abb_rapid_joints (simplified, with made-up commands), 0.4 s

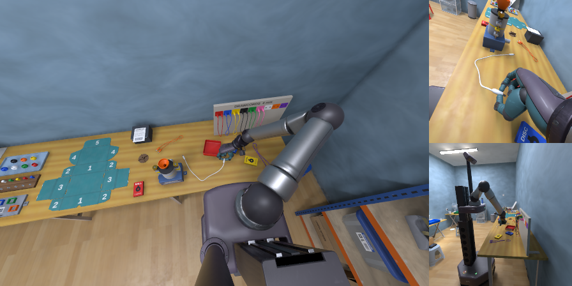R joints 48 75 39 108 -11 28 -86, 376 47 67, -29 8 -96, 26 97 0, 1, tips 18 35 106, 19 56 108, 6 45 64, -10 43 56, -22 42 52. Torso joints 792. Base. Camera 9 145 902, 51 -5 -86, -10 -99 0
MoveAbsJ [47.9,75.1,39.3,107.8,-10.8,27.7,-85.8], v10, fine, tool0;
g_MoveTo 0.6;
Set_thumb [17.7,34.8,106.4];
Set_index [18.9,56.2,108.2];
Set_middle [6.2,44.7,63.6];
Set_ring [-10.1,42.7,56.3];
Set_little [-22.2,42.0,51.6];
Set_torso [792.2];
Set_base [0.0,0.0,0.0];

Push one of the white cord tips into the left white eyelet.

MoveAbsJ [51.1,85.0,35.0,103.4,-12.2,21.5,-88.4], v200, fine, tool0;
g_MoveTo 0.0;
Set_thumb [18.9,38.9,104.5];
Set_index [19.6,51.9,106.3];
Set_middle [6.2,44.7,63.7];
Set_ring [-10.2,42.9,56.1];
Set_little [-21.2,41.5,51.2];
Set_base [0.1,0.0,0.0];
